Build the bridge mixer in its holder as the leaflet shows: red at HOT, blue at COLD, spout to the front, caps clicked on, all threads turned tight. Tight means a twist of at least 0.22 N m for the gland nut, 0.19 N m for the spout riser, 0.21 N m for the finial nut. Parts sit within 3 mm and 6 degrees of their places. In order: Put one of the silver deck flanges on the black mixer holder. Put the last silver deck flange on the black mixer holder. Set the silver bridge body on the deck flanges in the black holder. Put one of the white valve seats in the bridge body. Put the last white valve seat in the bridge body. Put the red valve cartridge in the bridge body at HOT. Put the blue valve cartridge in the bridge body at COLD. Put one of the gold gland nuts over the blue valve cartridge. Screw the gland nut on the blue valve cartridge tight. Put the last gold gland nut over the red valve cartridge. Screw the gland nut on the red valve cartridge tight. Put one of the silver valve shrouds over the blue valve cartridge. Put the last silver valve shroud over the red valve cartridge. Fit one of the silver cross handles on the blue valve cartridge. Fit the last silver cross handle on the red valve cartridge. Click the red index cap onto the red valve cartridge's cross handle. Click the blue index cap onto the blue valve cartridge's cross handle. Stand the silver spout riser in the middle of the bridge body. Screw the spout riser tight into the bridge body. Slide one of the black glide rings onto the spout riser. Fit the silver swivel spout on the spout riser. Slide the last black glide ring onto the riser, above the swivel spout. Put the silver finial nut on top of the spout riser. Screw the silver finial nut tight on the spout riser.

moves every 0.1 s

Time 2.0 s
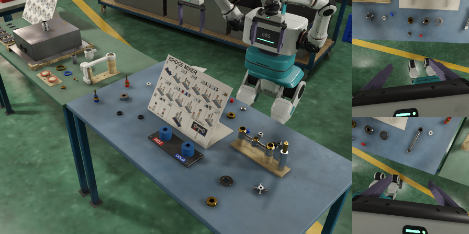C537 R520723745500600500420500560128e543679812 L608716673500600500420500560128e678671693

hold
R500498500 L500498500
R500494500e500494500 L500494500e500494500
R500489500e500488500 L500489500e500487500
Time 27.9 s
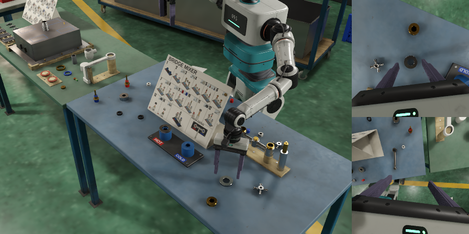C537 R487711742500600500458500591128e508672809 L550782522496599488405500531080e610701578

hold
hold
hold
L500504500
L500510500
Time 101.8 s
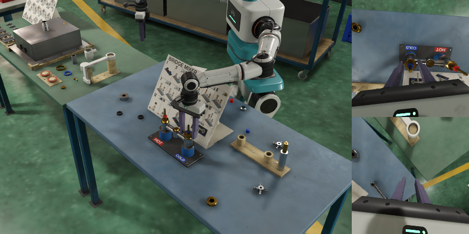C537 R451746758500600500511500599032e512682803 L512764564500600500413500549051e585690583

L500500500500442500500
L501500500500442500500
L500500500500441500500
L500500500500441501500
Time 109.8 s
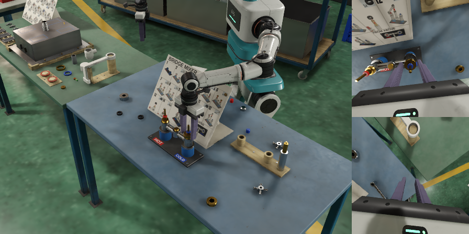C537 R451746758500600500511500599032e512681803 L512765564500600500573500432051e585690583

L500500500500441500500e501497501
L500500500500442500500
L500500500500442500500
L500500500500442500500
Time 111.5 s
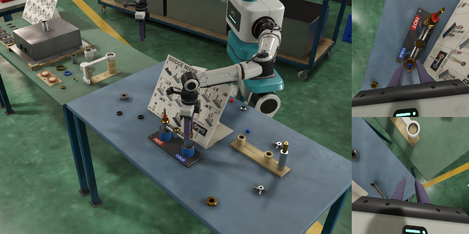C537 R451746758500600500511500599032e512681803 L512764564500600500534500594039e585689583

L500500500500557500500
L500500500500557500500
L500500500500557500500
L500500500500557500500e498498500
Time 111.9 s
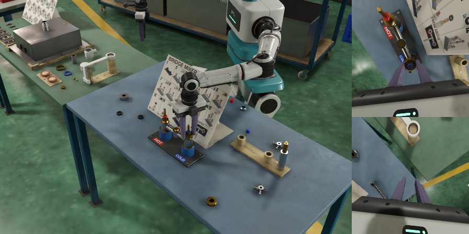C537 R451746758500600500511500599032e512681803 L512765564500600500594500535039e585690583

Re500503501 L500500500500557500500
L500500500500557500500
L500500500500557500500
L501500500500557500500
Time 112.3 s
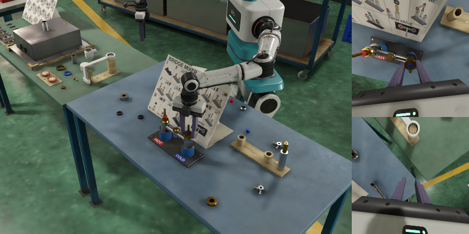C537 R451746758500600500511500599032e512682803 L512765564500600500587501451039e585690583

L501500500499557500500
L501500500499557500500e499498500
L501500500500557499500
L501500500500557499500
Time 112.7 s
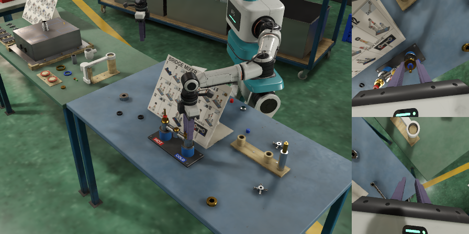C537 R451746758500600500511500599032e512682803 L512765564500600500518500402039e585690583

L501500500500557499500
L501500500499557500500
L501500500499557500500
L501500500500557500500
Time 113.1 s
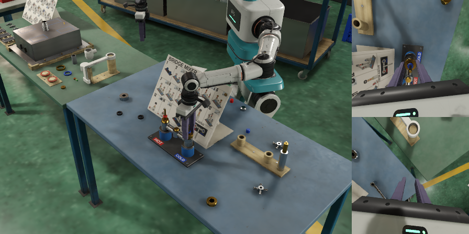C537 R451746758500600500511500599032e512682803 L512765564499600500436500423039e585691582

Re500501500 L500501499500557499500e498497501
L501500499499557499500
L501500499499557500500
L500500499500557500500
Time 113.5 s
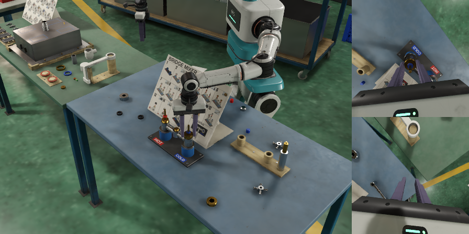C537 R451746758500600500511500599032e512682803 L512765564500600500400500499039e585690583

L500500499500557500500
L500500500500553500512
L500500499500535500500
L500500500500515501500
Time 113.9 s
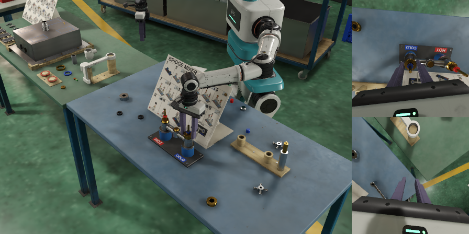C537 R451746758500600500511500599032e512682803 L512765564500600500419500559051e584691583

L500500500
hold
hold
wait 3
L500500500500481500500
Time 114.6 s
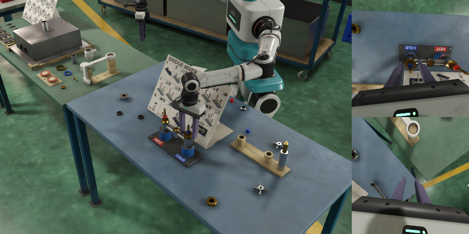C537 R451746758500600500511500599032e512682803 L512765564499600500420499560051e585691582

L500500500500462500500
Re500501500 L500500500500456499500e499496500
L500500500500456500500
L500500500500455500500
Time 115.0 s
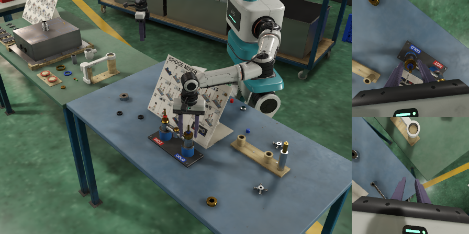C537 R451746758500600500511500599032e512682803 L512765564500600500400500502051e585690583

L500500500500458500478
L500500500500473500500
L500500500500489500500
L500500500500497500500
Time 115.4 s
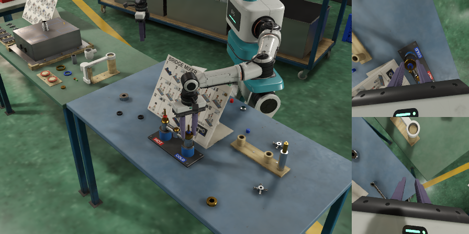C537 R451746758500600500511500599032e512682803 L512765564500600500408500460039e584691583

hold
hold
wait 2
L500500500500524500500
L500500500500549500500
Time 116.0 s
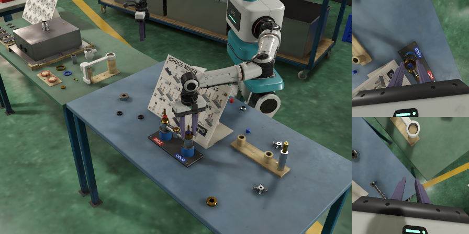C537 R451746758500600500511500599032e512682803 L512765564500600500404500474039e584691583

L500500500500557500500
L501500500500556500500
Re500500500 L501500501500547500500e500497500
L501500500500532499500
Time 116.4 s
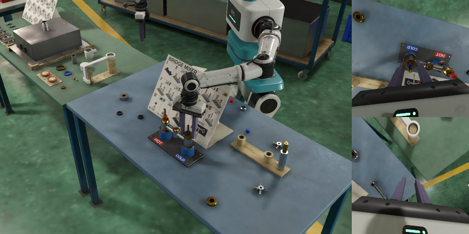C537 R451746758500600500511500599032e512682803 L512765564499600500413500550040e585691582

L501500499500516500500
L500500499500507500500
hold
hold
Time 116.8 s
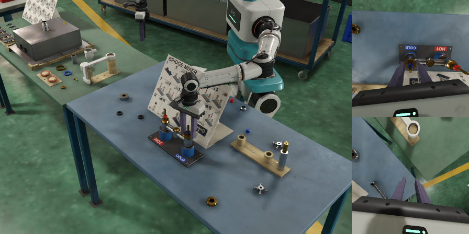C537 R451746758500600500511500599032e512682803 L512765564500600500420500561040e584690583

L501500500499502500514
hold
hold
L500500500500501500500
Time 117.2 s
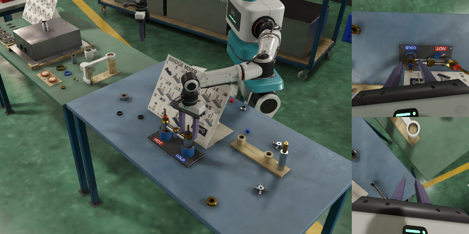C537 R451746758500600500511500599032e512682803 L512765564500600500421500561054e585690582

L499498500
L499486500
L500473500500499500500
L501463500
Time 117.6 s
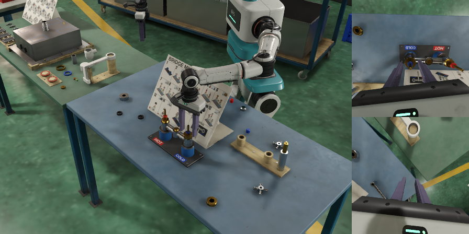C537 R451746758500600500511500599032e512682803 L512759564500600500421500561054e585689582

L502459499500498500500
L505469497501493499500
L510483495503486497500
L513492494505478497500
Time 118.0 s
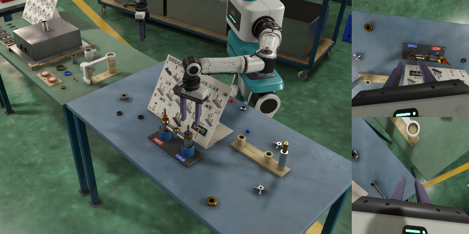C537 R451746758500600500511500599032e512682803 L515746563501600502414500552054e586685583

L516497492507472497500
L518501490508469498500
L519504488508468499503
L520507486508468499500
